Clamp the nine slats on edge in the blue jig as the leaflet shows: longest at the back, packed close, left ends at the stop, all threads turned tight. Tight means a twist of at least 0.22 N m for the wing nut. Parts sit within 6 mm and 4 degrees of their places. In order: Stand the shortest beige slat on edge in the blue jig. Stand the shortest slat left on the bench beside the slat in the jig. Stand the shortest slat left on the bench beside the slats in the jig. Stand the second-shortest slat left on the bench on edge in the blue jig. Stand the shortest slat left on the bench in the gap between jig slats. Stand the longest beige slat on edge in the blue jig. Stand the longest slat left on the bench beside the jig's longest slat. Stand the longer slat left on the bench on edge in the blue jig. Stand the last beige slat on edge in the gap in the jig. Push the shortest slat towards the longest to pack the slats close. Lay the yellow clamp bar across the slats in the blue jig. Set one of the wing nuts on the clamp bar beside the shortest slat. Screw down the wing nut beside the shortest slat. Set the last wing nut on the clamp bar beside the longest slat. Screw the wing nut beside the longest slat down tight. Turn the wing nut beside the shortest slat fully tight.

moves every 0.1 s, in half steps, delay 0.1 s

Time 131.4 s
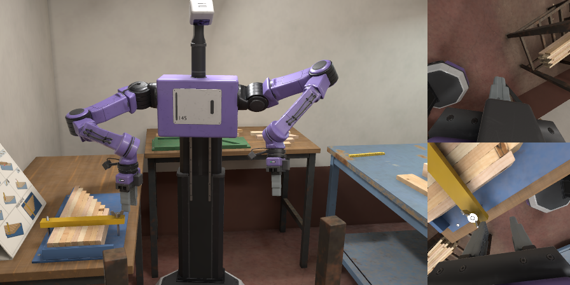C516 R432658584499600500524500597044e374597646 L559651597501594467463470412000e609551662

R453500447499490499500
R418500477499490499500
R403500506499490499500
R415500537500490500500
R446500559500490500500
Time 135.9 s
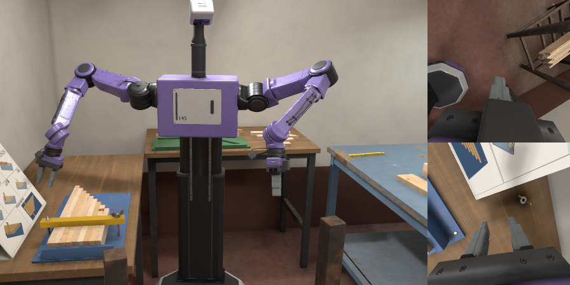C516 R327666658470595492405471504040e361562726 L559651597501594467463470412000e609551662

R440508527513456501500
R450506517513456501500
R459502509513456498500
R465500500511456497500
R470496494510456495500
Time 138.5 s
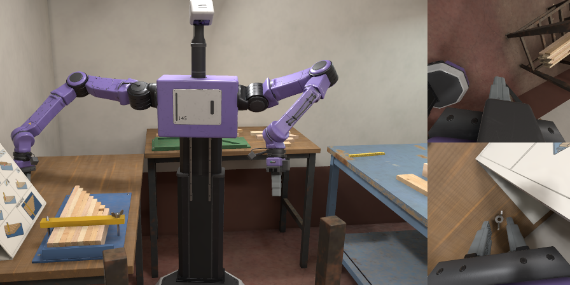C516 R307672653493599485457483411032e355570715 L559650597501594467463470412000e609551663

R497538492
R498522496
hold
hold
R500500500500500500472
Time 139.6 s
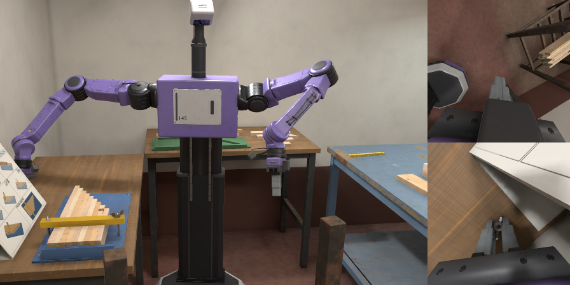C516 R306679652492598484458483411017e354574711 L559651597501594467463470412000e609551663

R483462528500492503500
R465454557502482507500
R452464583503474511500
R441480603506470514500
R436492609508468515500
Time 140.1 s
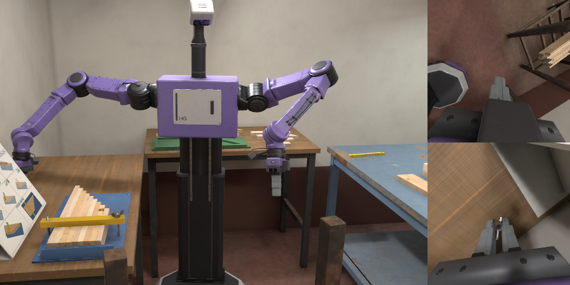C516 R301673661490598485468482407017e356570717 L559651597501594467463470412000e609551663

R437502608512466516500e508498524
R442504606515466516500e508498518
R462498595516466518500
R490488577516466518500
R533474535515472516500
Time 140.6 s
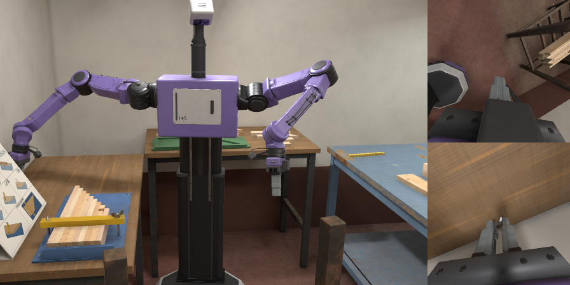C516 R288672683482598489493487401017e358569723 L559650597501594467463470412000e609551663

R570464494512478511500
R593458457506484505500e526432516
R599460438501490501500e523440507
R595464424497494497500e518450500
R592468416496496496500e511464494
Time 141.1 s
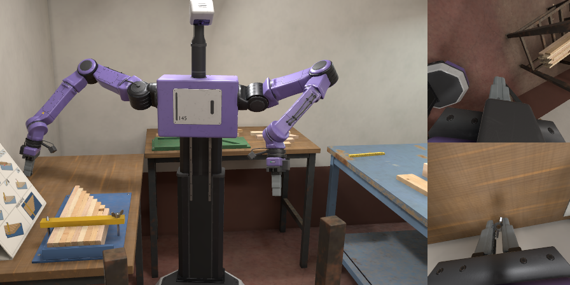C516 R302664684474596493514497401017e364556729 L559651597501594467463470412000e609551662

R585470409497496494500e504476487
R580472405495496493500e496488483
R577474400495494493500e490498478
R573476396497494492500e485506475
R568478395497494492500e479514467
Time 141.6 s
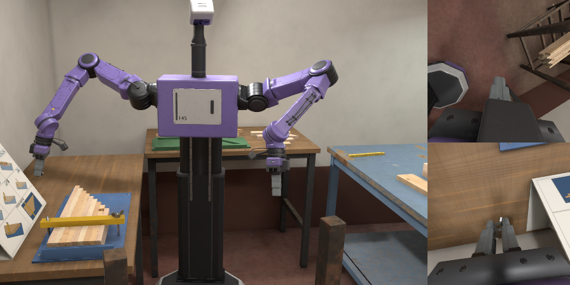C516 R320658666477597490517494402017e365551726 L559650597502594467463470412000e609551662

R563478395500494492500e474520460
R560478392500494492500e471528455
R557478390500494492500e469536448
R555480388500494492500e469542439
R554482390502494491500
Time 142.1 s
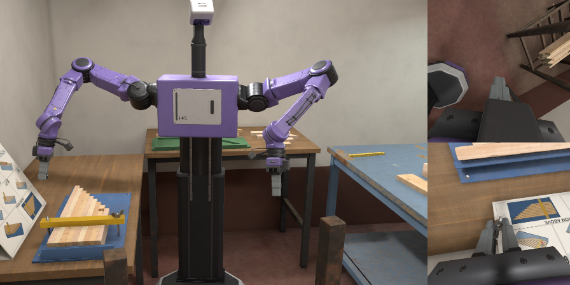C516 R336652639485598488521491403017e359556717 L559650597501594467463470412000e609551662

R551482387502494491500
R550484386502494491500
R548484387504494493500
R548484387505494494500
R548484387505494494500
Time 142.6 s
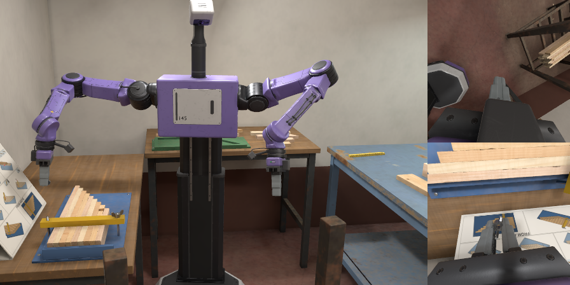C516 R347649616492599490525492403017e352571699 L559650597501594467463470412000e609551663

R550486386505494494500e514584389
R550488386507494495500e528568382
R548488384507494498500e540548375
R548494387507494498500e553540373
R546500393507494498500
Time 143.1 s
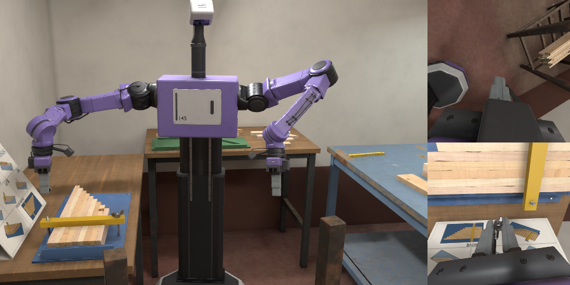C516 R359645587498600496530497405017e356590673 L559650597501594467463470412000e609551663

R535510413506494497500
R524516438503496500500
R511514467
hold
hold
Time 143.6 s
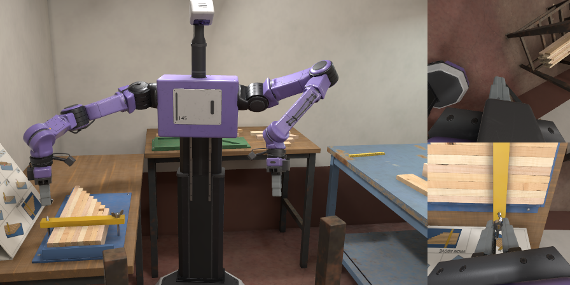C516 R367647568500600500533501406017e368593652 L559651597501594467463470412000e609551663

hold
hold
R497522500
R496540499
R497548500
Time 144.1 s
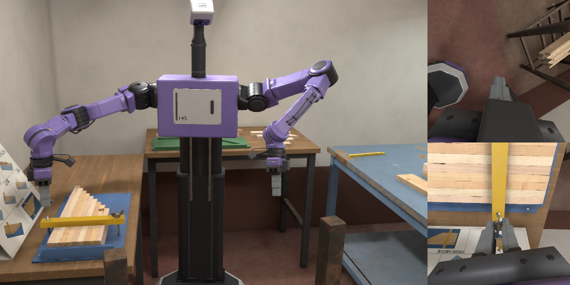C516 R366648568499600500533500406017e368594652 L559651597501594467463470412000e609551663

R499540501
R499528501
R499522501
R500518500
R500518500
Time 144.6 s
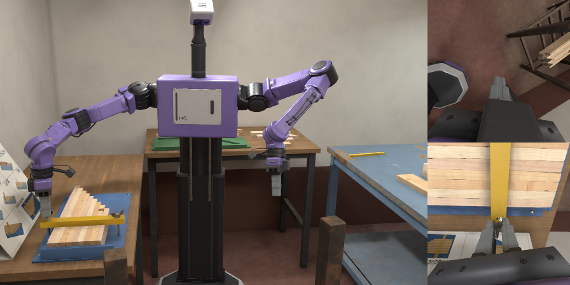C516 R366657568499600500533500406017e369597652 L559650597501594467463470412000e609551663

R500514500
hold
hold
hold
R497504500501544499500
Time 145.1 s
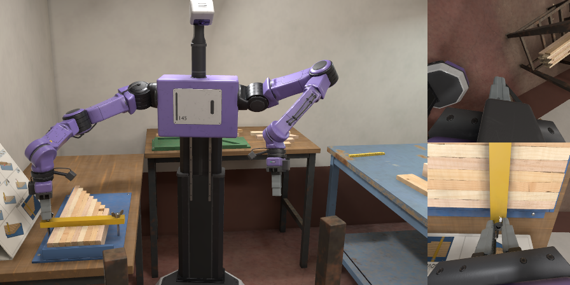C516 R366659568499600500533500406017e370598652 L559651597501594467463470412000e609551663

R497504500500588500500e506514500
R497504500500618500500
R499504499500618500527
R499504499500582500500
R500502500500540500500
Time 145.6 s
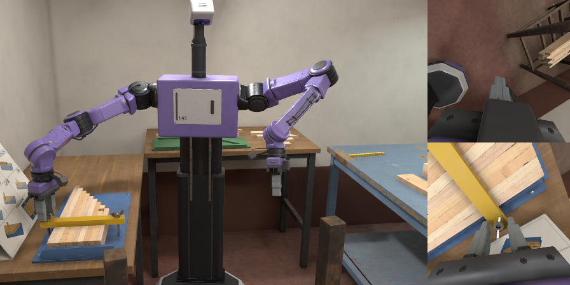C516 R366659568500600500464500407044e371600652 L559651597501594467463470412000e609551663

hold
R498496509
R479488541500496500500
R465482574500492500500e442476577
R491484578500490500500e443474578
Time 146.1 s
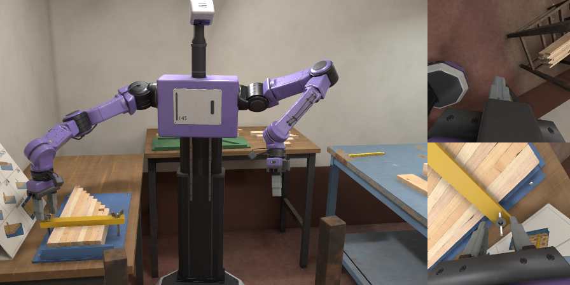C516 R364658572500600500456500410044e369600654 L559651597501594467463470412000e609551663

R534492558500490500500
R574498516501490499500
R587500479501490499500
R571500448501488499500
R538500432500488500500
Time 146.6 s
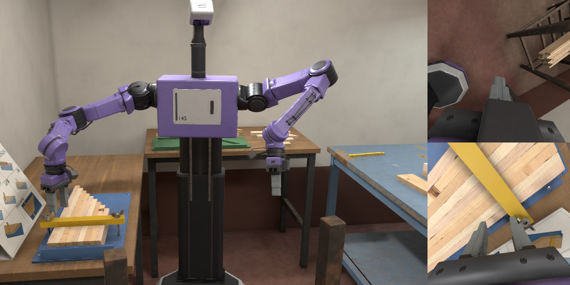C516 R374657578500600500464500407043e363597663 L559650597501594467463470412000e609551663

R487500437500490500500
R448500453500490500500
R417500484499490499500
R406500517499490499500
R422500548499490501500e466496547
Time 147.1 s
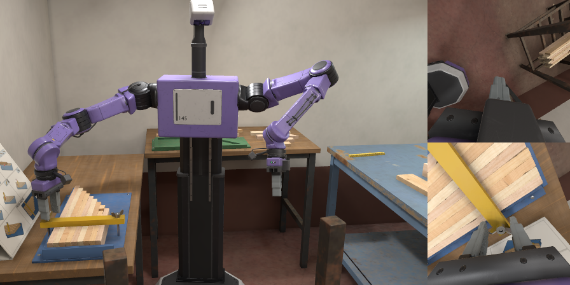C516 R370657568500600501471501404043e370597651 L559651597501594467463470412000e609551663

R451500566499490501500e455496567
R499500567499490501500e458498567
R542500555500490500500
R576500526503490500500
R590500495503488500500
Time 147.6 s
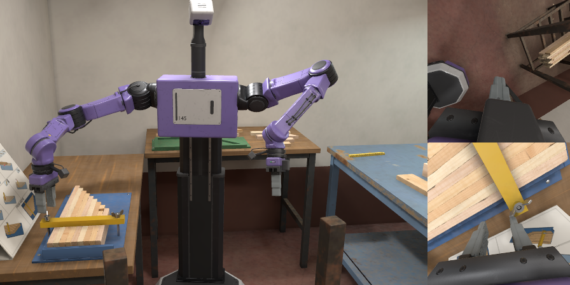C516 R362657580500600499479499402044e361596664 L559650597501594467463470412000e609551663

R579500461501488499500
R551500441500488500500
R502500435500490500500
R459500444500490500500
R422500467499490499500
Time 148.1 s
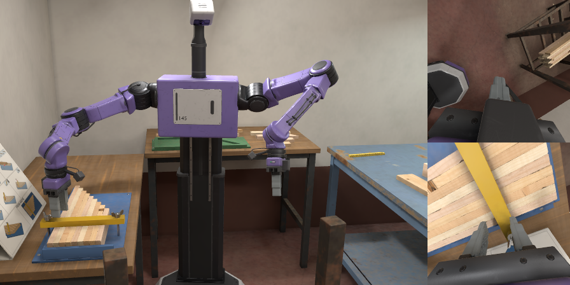C516 R376657573500600501487501401043e367597656 L559651597501594467463470412000e609551663

R405500498497490500500e499498499
R414500530499490501500
R439500555500490500500
R486500566500490500500
R530500562500490500500
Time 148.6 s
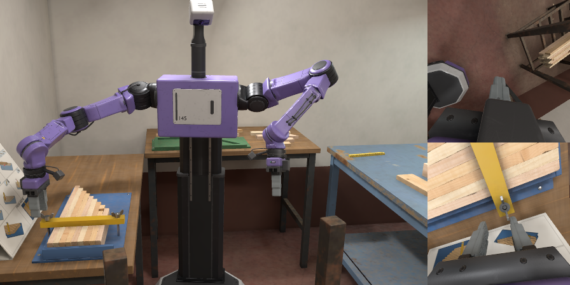C516 R358657574500600500497500400044e366596656 L559651597501594467463470412000e609551663

R571500540500490500500
R590500514500490500500
R584500479500490500500
R561500453501488499500
R514500437501488499500
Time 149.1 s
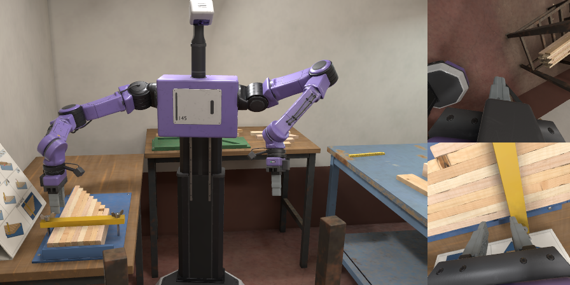C516 R373658579499600499504499400043e362596663 L559650597501594467463470412000e609551662

R471500436501488499500
R431500454500490500500e530500457
R410500478499490501500e516498479
R410500513499490501500
R431502540499490501500
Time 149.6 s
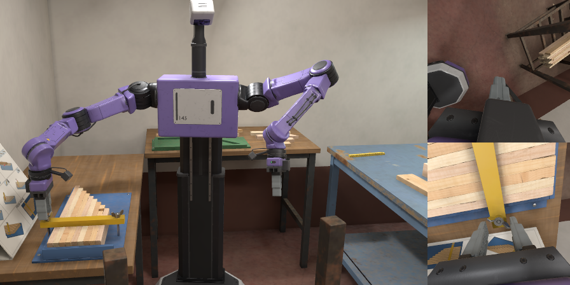C516 R365658568500600501513501401044e369596652 L559651597501594467463470412000e609551662

R472500561499490501500
R516500569499490501500
R559500554500490500500
R585500531501490499500
R588500496501490499500
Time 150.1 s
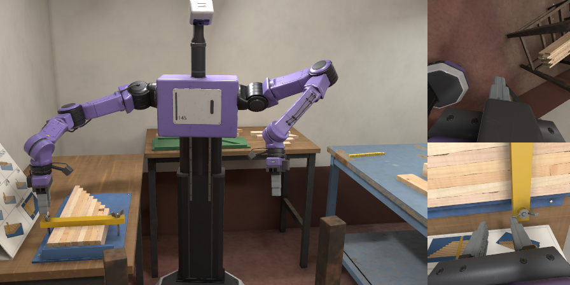C516 R362658580499600499521499402044e361594664 L559650597501594467463470412000e609551662

R571500467501490499500
R528500442501490499500e537516444
R488500433501488499500
R462500449500488500500
R455502473499490501500
